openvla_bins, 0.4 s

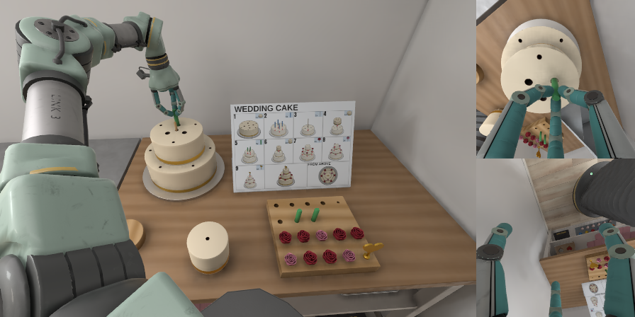R 503 223 120, 0 76 64, -74 -43 51, 142, tips 0 -82 147, 71 41 147, -71 41 147. L -212 -157 750, 9 72 68, -6 -68 73, 8, tips 0 13 146, 10 -6 146, -10 -6 146. Base. Head 42 40. Camera 606, 0 -77 -64

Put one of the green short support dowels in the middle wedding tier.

128 128 128 128 128 128 255 128 128 128 128 128 128 128 128 128 128 145 142 128 128 128 0 128 128 127 129 128 128 128 128 128 128 128 128 128 128
